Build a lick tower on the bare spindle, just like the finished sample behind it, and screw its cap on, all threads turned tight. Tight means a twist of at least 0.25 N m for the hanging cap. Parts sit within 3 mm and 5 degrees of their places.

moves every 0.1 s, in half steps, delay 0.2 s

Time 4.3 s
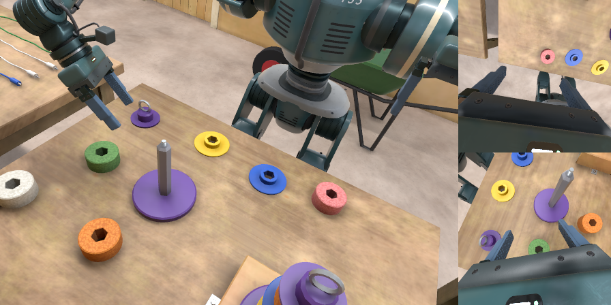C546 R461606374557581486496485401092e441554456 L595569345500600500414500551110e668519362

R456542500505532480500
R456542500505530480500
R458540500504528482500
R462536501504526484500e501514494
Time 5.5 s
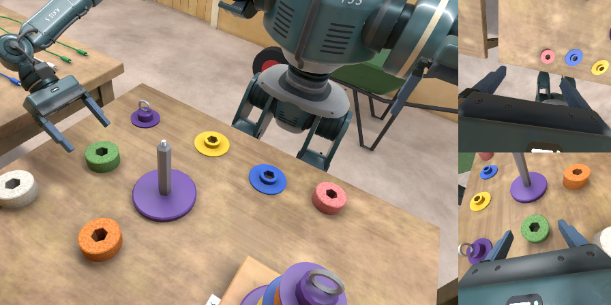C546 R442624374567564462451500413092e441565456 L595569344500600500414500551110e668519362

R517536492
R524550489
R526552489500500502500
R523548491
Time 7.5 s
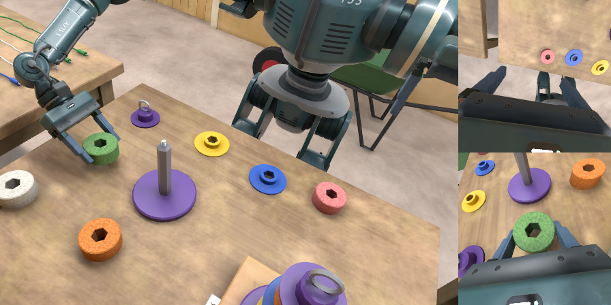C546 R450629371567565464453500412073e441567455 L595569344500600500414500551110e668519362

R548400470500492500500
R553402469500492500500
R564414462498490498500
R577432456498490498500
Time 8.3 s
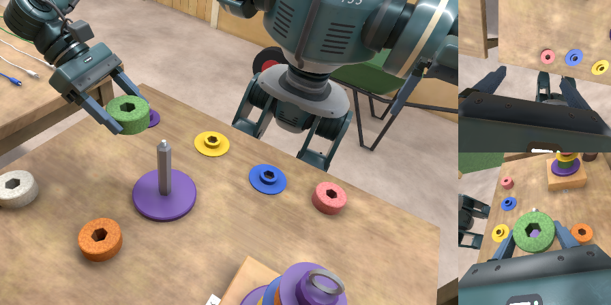C546 R473592357572564474465501406073e442552446 L595569344500600500414500551110e668518362

R526502485e504504482
R511498493e501504492
Re500500498
hold
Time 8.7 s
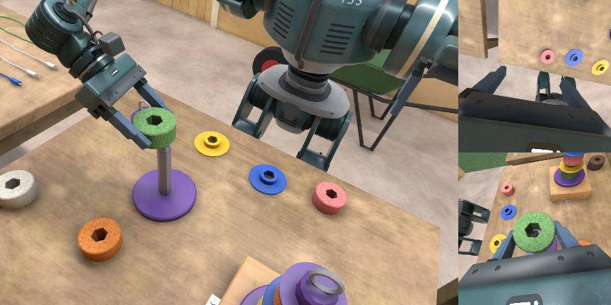C546 R485592350573564475468500405073e444551439 L595569344500600500414500551110e668518362

hold
hold
hold
hold
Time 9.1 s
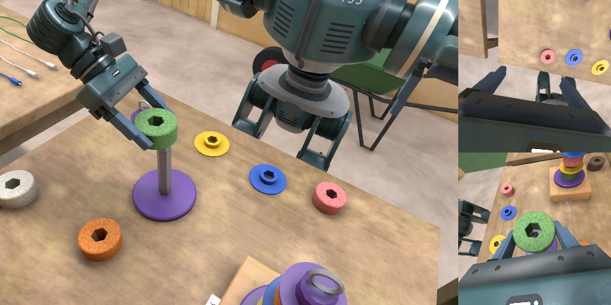C546 R485592350573564475468500405073e444551438 L595569344500600500414500551110e668518362

R511514506500498500500
R521528511500496500500
R517530508
R506524503
R500522500
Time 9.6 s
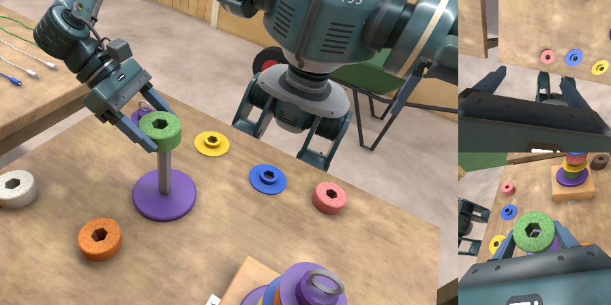C546 R487595351573564476469500405073e444552439 L595569344500600500414500551110e668518362

R500524500
R500532502
R500542502
R500556500
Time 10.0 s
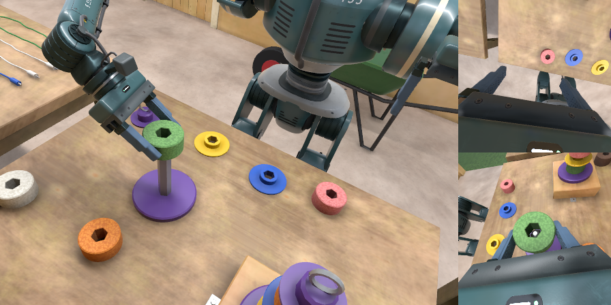C546 R488601351573564477470500405073e444556438 L595569344500600500414500551110e668518362

R500566502
R500570502e504526486
R500572502 Le500502500
R500572502
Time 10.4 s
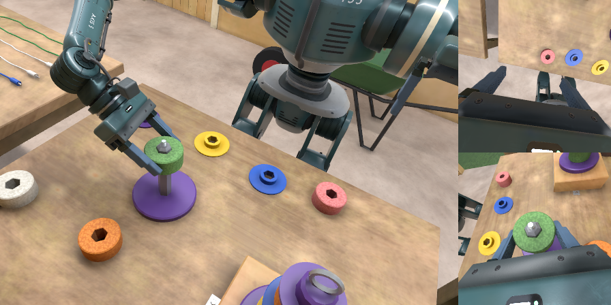C546 R488612351573564477470500405073e445560438 L595570344500600500414500551110e668518362

R500568502
R500562502
R500548502
R500530502
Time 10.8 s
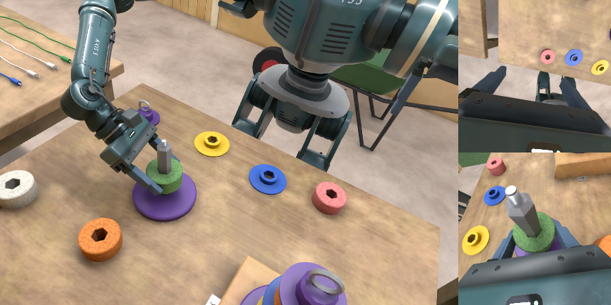C546 R488627351573564476470500405073e446566435 L595569344500600500414500551110e668519362

R500516502
R500506500
hold
hold
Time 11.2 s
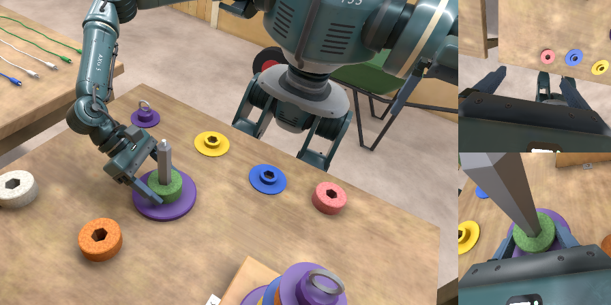C546 R488635351573564476470500405073e447570434 L595570344500600500414500551110e668519362

R500502500500500500517
R500500500
R500498500
R498492502
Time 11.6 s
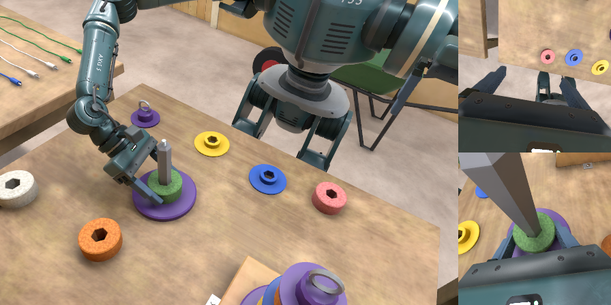C546 R488635351573564477470500405077e447570434 L595570345500600500414500551110e668519362

R487476504
R475460509
R460440513
R450430524500498500473
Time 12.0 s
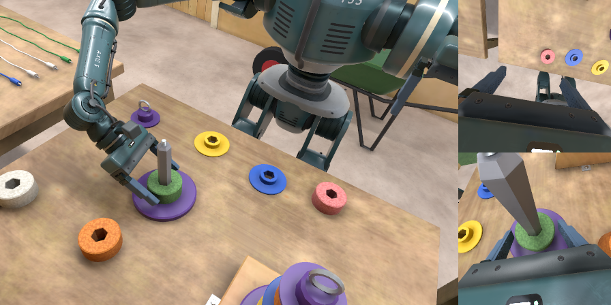C546 R486631352573564477470500405090e447569434 L595570344500600500414500551110e668519362

R455442548502496502500
R465464578501492504500
R481488596501490504500
R496502602501488506500
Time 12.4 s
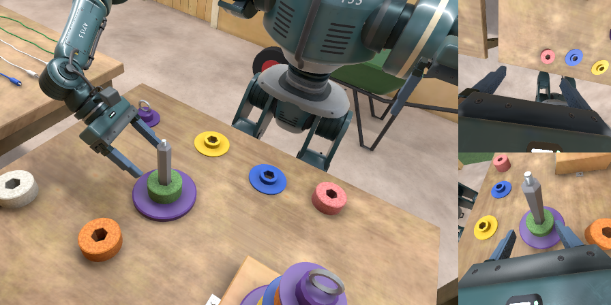C546 R477619360572565478471500404076e443563442 L595570344500600500414500551110e668519362

R522512602503486506500
R544514593503486506500e496486562
R566514576503486506500
R581512559501486508500
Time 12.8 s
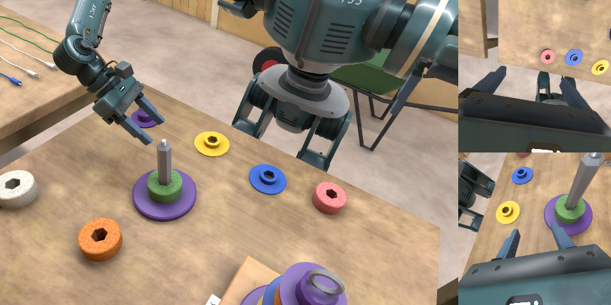C546 R480620383571569486481500402063e440560463 L595569345500600500414500551110e668519362

R589512546501488506500
R586510536501490506500
R567508523501492504500
R546506514502494502500
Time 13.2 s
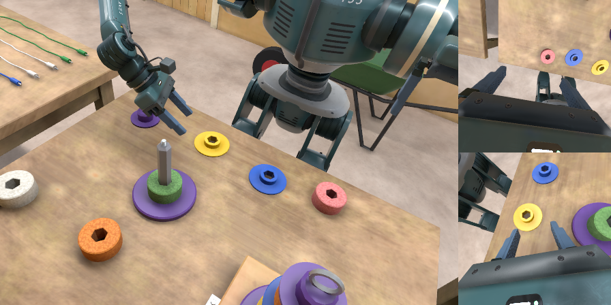C546 R496623393568573492489500401063e440559467 L595569345500600500414500551110e668519362

R525504507
R512500504500498500500
hold
hold
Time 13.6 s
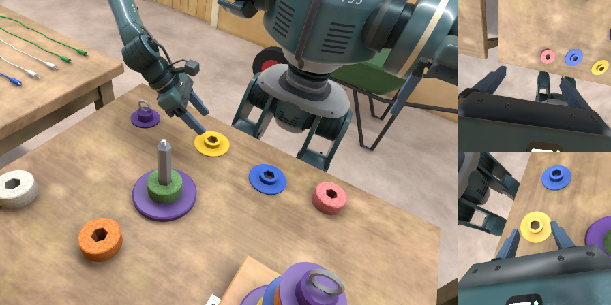C546 R504624396567574495492501400063e440559465 L595570344500600500414500551110e668519362

hold
R508520499
R520538501
R526550502
R526552502e502514472
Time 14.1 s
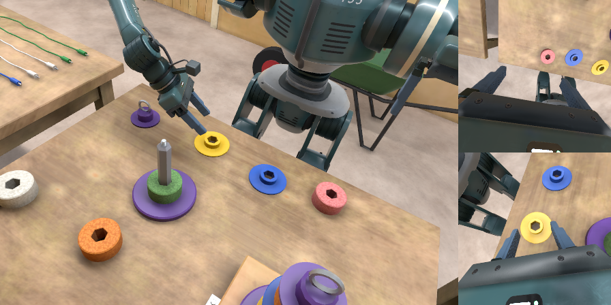C546 R505625396567574495493500400063e440560464 L595569345500600500414500551110e668519362

R524548501
R520538501500500502460
R512522502500500502460
R502508500500502500460
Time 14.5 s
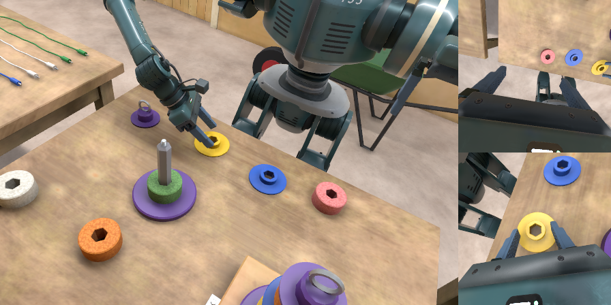C546 R511635396567574495493500400063e441563459 L595569344500600500414500551110e668519362

R500502500500502500460
R500502500500500500490
R500502500500500500490
R500502500500500500490
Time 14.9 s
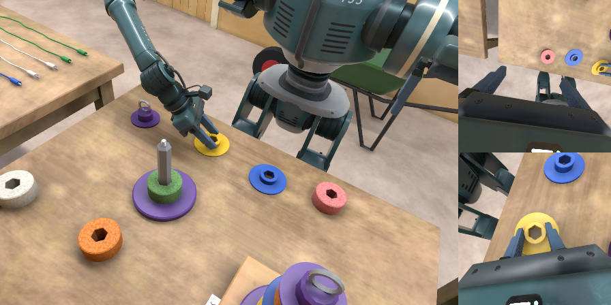C546 R512638396566575495492500400042e441565457 L595569345500600500414500551110e668519362

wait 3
R500474500500498500500
R498446500
R497416494500496500500
R492402487500494498500
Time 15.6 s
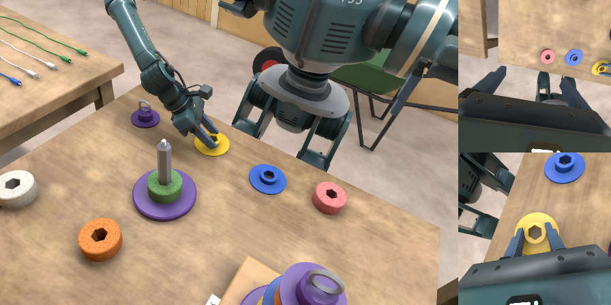C546 R512637396567574495493500400042e441564458 L595570344500600500414500551110e668519362

R484396472500492498500
R475400458500492498500e503460478
R469412443500492500500
R463422430500492500500
